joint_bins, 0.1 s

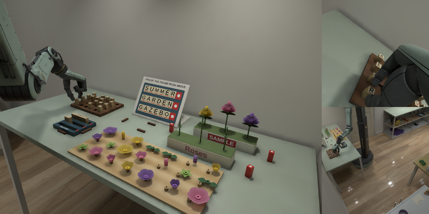R joints -90 17 84 -29 -76 49, 168 599 57, 2 2 -100, 75 66 2, 9, tips 19 36 149, 21 76 150, 8 52 89, -13 48 80. Torso joints 693. Camera 351 -544 445, 22 90 -38, 97 -23 3

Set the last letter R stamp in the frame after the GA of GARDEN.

128 128 127 128 129 129 21 128 128 128 128 128 128 128 128 128 128 128 128 128
